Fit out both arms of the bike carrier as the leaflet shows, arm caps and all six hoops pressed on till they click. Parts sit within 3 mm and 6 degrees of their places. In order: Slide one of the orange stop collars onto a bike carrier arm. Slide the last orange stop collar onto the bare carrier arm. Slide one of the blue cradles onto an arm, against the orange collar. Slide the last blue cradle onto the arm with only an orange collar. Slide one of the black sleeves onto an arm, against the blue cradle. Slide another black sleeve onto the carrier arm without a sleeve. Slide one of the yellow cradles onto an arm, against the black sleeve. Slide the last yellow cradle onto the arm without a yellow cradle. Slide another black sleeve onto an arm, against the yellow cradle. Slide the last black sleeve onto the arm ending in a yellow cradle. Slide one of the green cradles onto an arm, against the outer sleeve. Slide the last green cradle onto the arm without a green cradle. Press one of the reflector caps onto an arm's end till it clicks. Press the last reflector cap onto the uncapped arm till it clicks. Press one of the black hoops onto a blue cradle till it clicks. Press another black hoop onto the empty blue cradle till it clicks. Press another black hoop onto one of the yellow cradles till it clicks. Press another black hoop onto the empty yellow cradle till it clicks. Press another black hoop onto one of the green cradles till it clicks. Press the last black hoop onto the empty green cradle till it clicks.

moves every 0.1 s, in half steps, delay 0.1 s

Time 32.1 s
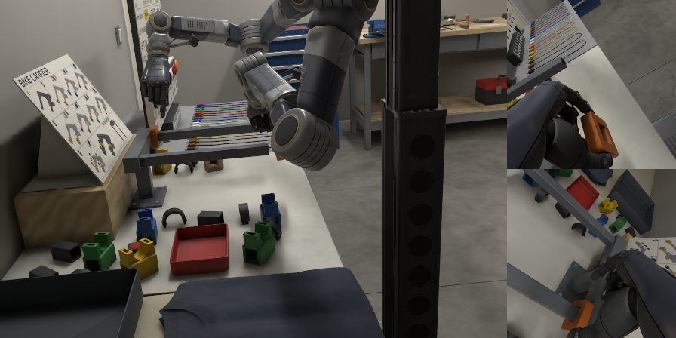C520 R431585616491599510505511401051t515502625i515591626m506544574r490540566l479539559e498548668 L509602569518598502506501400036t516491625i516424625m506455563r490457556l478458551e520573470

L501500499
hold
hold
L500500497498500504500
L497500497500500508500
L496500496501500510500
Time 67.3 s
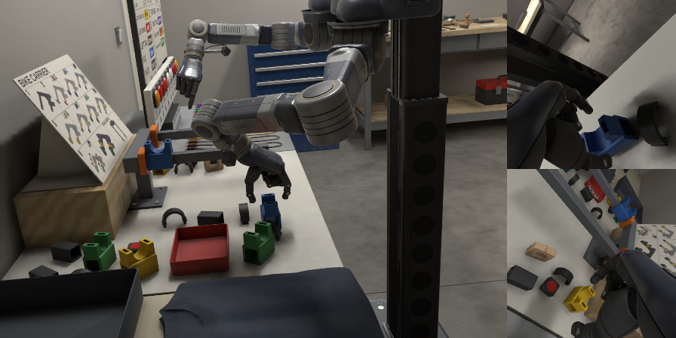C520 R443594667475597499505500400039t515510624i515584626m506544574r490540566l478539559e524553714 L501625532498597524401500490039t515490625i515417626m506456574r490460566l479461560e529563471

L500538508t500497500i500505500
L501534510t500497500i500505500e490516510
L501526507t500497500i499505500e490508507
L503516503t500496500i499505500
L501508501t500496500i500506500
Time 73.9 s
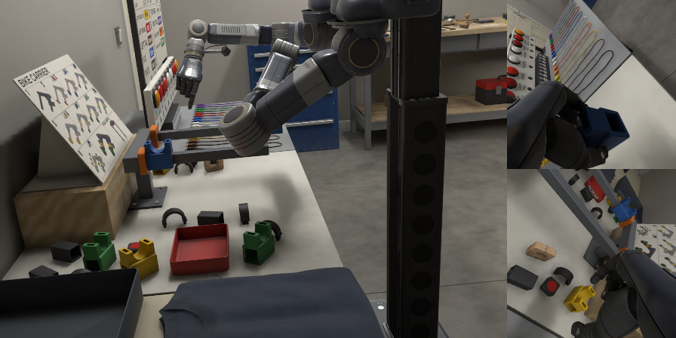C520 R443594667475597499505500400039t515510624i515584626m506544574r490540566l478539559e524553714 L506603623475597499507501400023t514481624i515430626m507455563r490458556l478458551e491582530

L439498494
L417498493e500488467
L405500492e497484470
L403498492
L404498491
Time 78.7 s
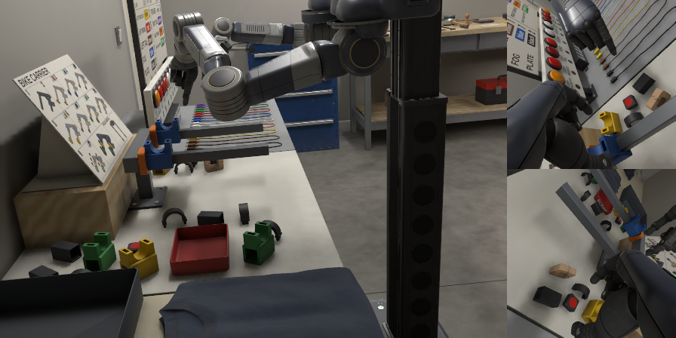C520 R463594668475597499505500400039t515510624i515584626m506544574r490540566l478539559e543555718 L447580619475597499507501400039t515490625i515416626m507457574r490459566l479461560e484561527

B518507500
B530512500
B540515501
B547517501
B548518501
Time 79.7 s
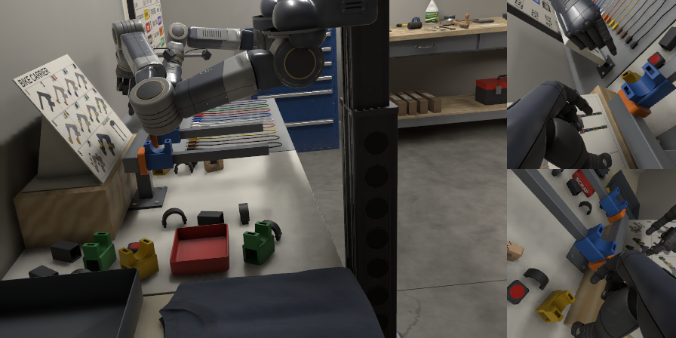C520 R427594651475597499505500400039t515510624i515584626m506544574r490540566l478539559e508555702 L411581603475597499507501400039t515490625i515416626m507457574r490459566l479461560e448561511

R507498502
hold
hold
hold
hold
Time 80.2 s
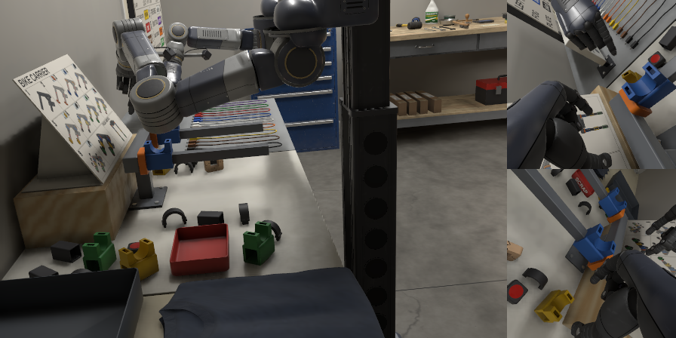C520 R428594652474597498506500400039t515510624i515584626m506544574r490540566l478539559e507555702 L412580603475597499507501400039t515490625i515416626m507457574r490459566l479461560e448561511

hold
hold
R504498499 L503500483500502503500t500499500
L501502460500504503500t500496500i500503500
L500506432501506504500
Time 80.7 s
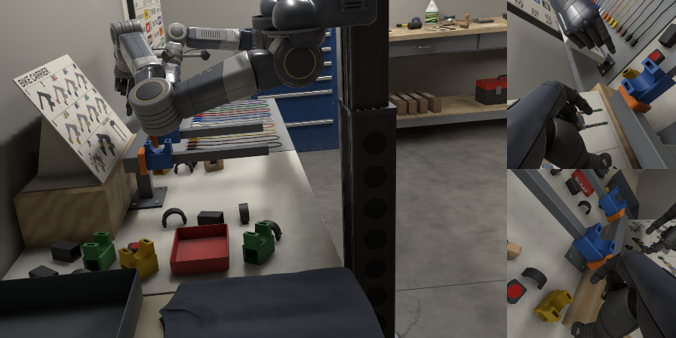C520 R428594652474597498506500400039t515510624i515584626m506544574r490540566l478539559e507555702 L412581599474597499506501400037t515489625i515417626m507457574r490459566l479461560e449562508

L497510409503508509500i500503500
L498512395502510511500t500495499i501504499e538534421
L501512392501512510500t500499500i500501500e544530421
L499514394501514510500t500501500e549532430
L497514394502514511500i500499500e553534437
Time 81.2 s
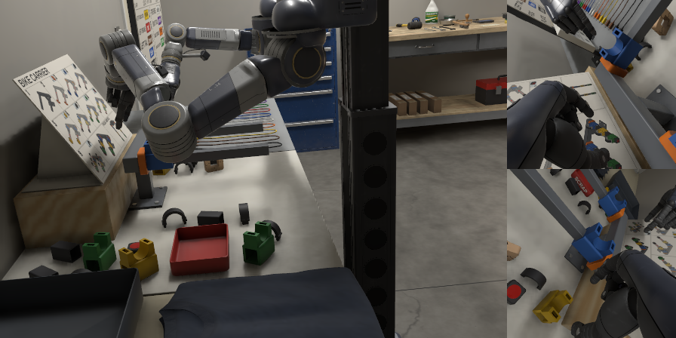C520 R427594651474597499506500400039t515510624i515584626m506544574r490540566l478539559e507555702 L410584572465594505495503400032t515485624i515420626m507457574r490459566l479461560e461572487

L497516394501514513500e556534445
L497520394500514511500e558532451
L497522394502514511500e558530457
L497522394502514511500e556528464
L495524395501514513500e550524472
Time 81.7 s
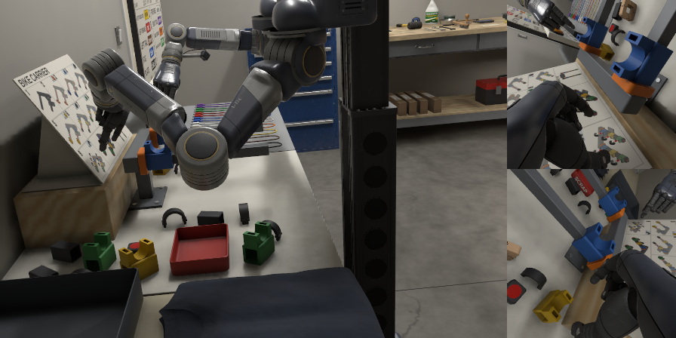C520 R427594652475597499506500400039t515510624i515584626m506544574r490540566l478539559e507555702 L408589544455589512482504402033t515486624i515420625m507457574r490459566l479461560e477581473

L492530398501514513500e546522479
L489540401501514513500e542520486
L486548406501514513500
L483562417500514511500
L480574429500514511500
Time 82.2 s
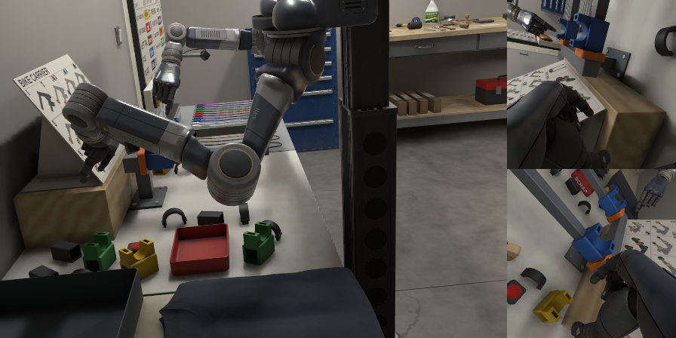C520 R427594651475597499506500400039t515510624i515584626m506544574r490540566l478539559e507555702 L404602518447582520468503405033t515486624i515420625m507457574r490459566l479461560e488587470

L475582441501512513500
L473588454501512510500
L469590469500510508500e483504514
L465584480500508508500
L471562492498506507500
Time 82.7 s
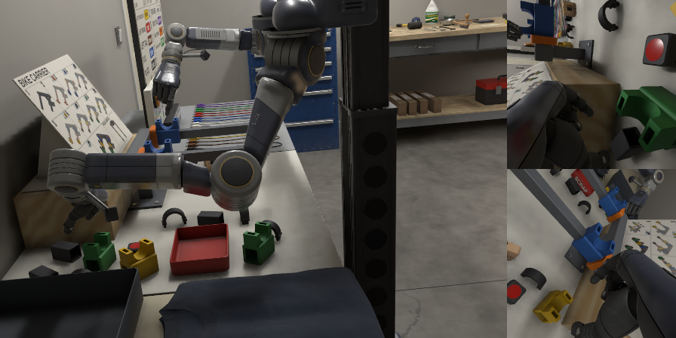C520 R427594651474597499506500400039t515510624i515584626m506544574r490540566l478539559e507555702 L396625507442577527458501409033t515486624i515420625m507457574r490459566l479461560e486590474

L479536501
L489516502
L499502501500498500500
L503498500
hold
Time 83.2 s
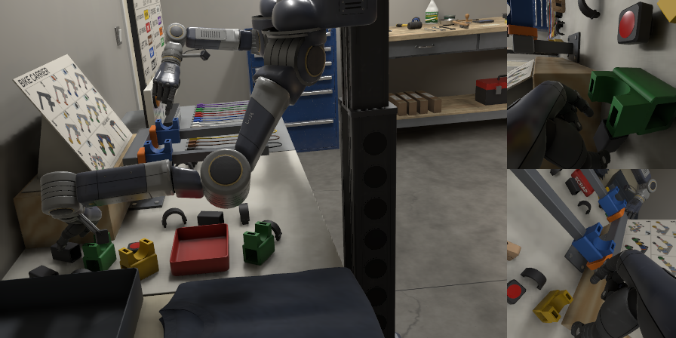C520 R427594651474597499506500400039t515510624i515584626m506544574r490540566l478539559e507555702 L392630507442576528458500409033t515486624i515420625m507457574r490459566l479461560e483590476

L500500500t500495500i500504500
L496508504i500505500
L490516507t500495500i500505500
L484522509t500496500i500505500
L481524509t500496500i500505500
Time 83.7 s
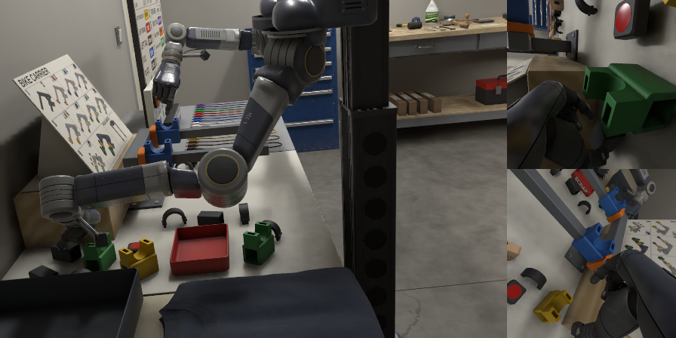C520 R427594651475597499506500400039t515510624i515584626m506544574r490540566l478539559e507555702 L390634508442577528457500409024t515481624i515426625m507457574r490459566l479461560e481590478

L483522508t500496500i500505500
L487518507t500496500i500505500
L496510504t500496500i500505500
Lt500498499i500503499
Lt501492498i501508498m500500499r500500499l500500499
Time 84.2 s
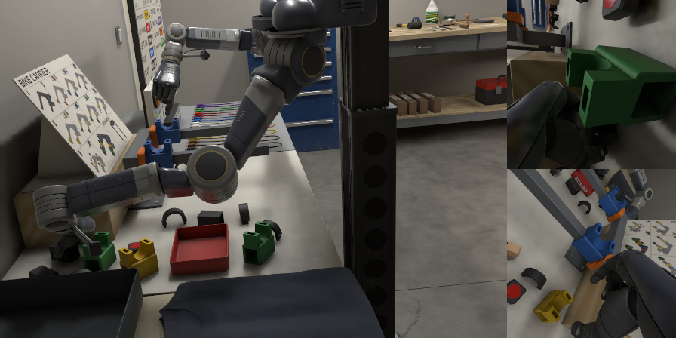C520 R427594652475597499506500400039t515510624i515584626m506544574r490540566l478539559e507555702 L387638510442576528458500409019t515477625i515431626m507457574r490459566l479461560e477589481

Lt502486497i502513496m500500497r500500497l501500497
Lt501484496i502515496
Li502515496m500500497r500500497l501499497
L501498499m500500497r500500497
L501488499m500500497l500500498
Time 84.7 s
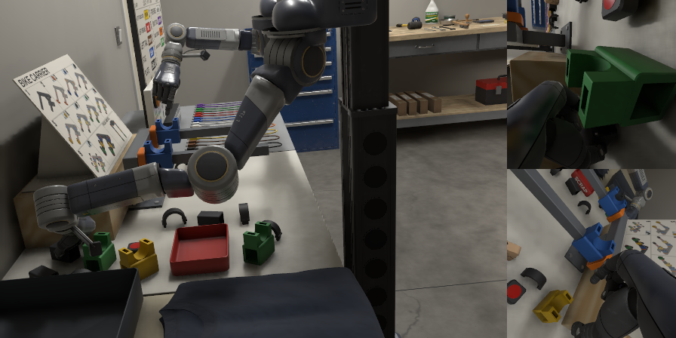C520 R427594651475597499506500400039t515510624i515584626m506544574r490540566l478539559e507555702 L387638510442576527458500409017t515476624i515432625m507457570r490459562l479460556e477589481

L501474501m500500497r500500497l500500498
L501450501
L501430499m500500497r500499497l500499498e499478479
L503416497
L503412500
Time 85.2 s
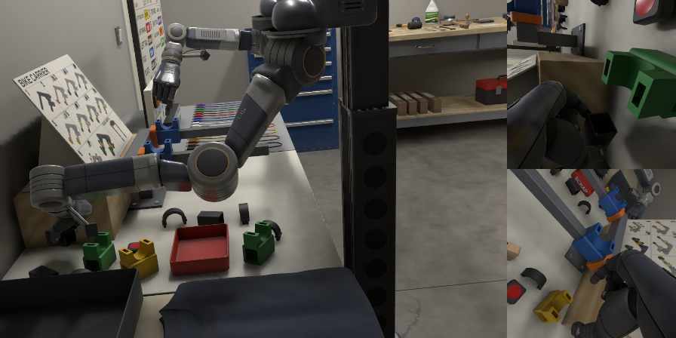C520 R427594651475597499506500400039t515510624i515584626m506544574r490540566l478539559e507555702 L387623510442576527458500409017t515476624i515432625m507457565r490459558l479460553e478586477

L503416500m500499498r500499498l500499498
L501424499
L501444499
L503464500
L503484500
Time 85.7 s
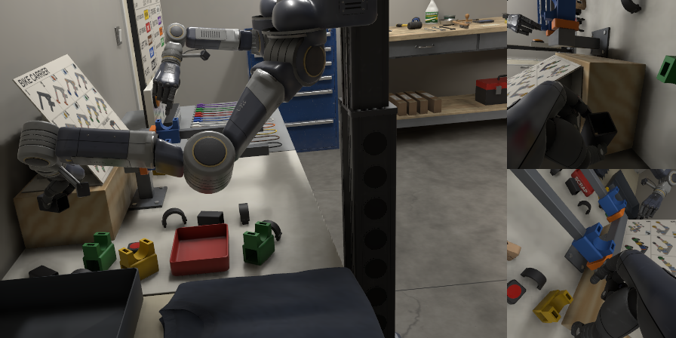C520 R427594651475597499506500400039t515510624i515584626m506544574r490540566l478539559e507555702 L387606510442577527458500409017t515476624i515432625m507456563r490458556l478459551e476581474

hold
hold
hold
B493501500
B482504500
B469507500
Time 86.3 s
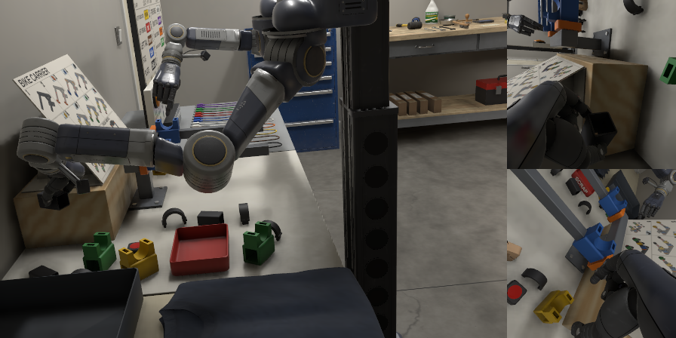C520 R430595651475597499506500400039t515510624i515584626m506544574r490540566l478539559e511555701 L389606510442577527458500409017t515476624i515432625m507456563r490458556l478459551e480580473

B459509500
B449511500
B443513500
B440513500
B440513500
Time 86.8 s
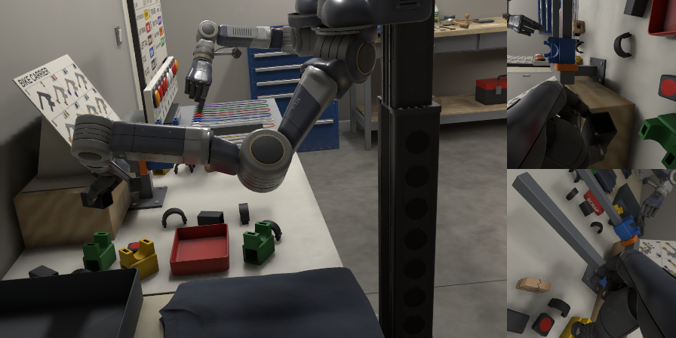C520 R460594646474597499506500400039t515510624i515584626m506544574r490540566l478539559e539555697 L419605505442576527458500409017t515476624i515432625m507456563r490458556l478459551e508581469

B441513500
B446512500
B454510500
B463508500
B474506500
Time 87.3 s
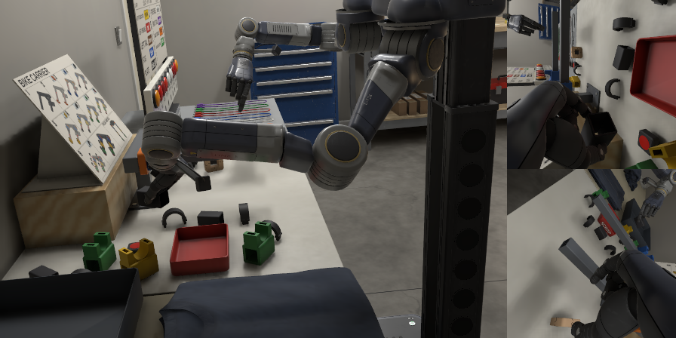C520 R488594642474597499505500400039t515510624i515584626m506544574r490540566l478539559e566555693 L447605500441576527458500409017t515476624i515432625m507456563r490458556l478459551e536580465

B487503500
hold
L496502501
hold
hold
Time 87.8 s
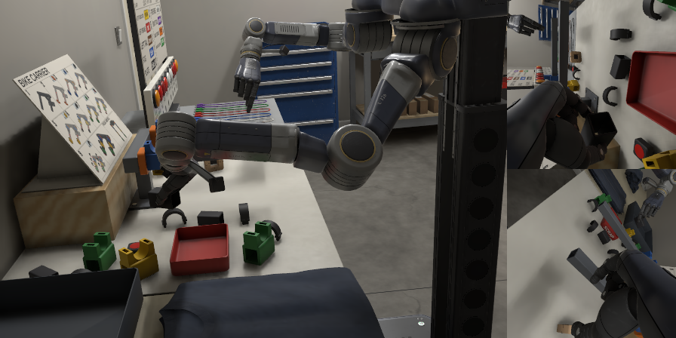C520 R489595642475597499506500400039t515510624i515584626m506544574r490540566l478539559e570555692 L449606500442577527458500409017t515476624i515432625m507456563r490458556l478459551e539580464

hold
hold
hold
Lt502485497m500499499r499499500
hold
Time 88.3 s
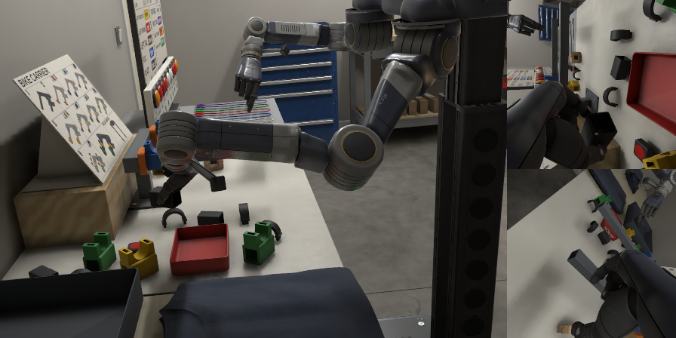C520 R490594642475597499506500400039t515510624i515584626m506544574r490540566l478539559e570555692 L450606500442576527458500409017t515476624i515432625m507455563r490458556l478459551e539580464

hold
R504498510 L510494507
R502498528 L518490522500498500500
R498498554 L531484545500494500500
R497500579e507494502 L546476570500492500500
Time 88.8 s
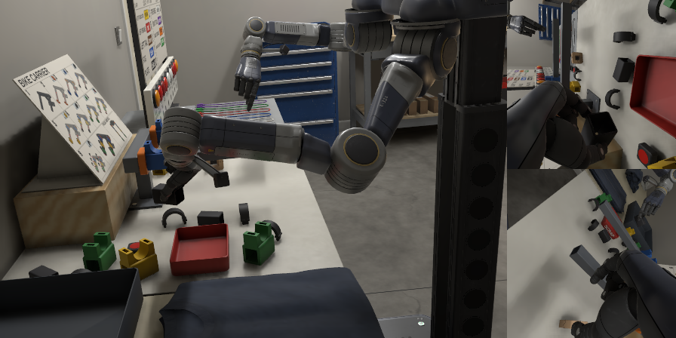C520 R490594648474597499506500400039t515510624i515584626m506544574r490540566l478539559e571556692 L453604505441577526460500409018t516476624i515432625m507455562r490457556l478459551e542583464

R499500581 L555470585500492500500
R499498561 L559466590500492500500e523524504
R500498533 L559468590500490500500e518518505
R501498510 L559472590500490500500e511518509
L561476591503490500500e502516511
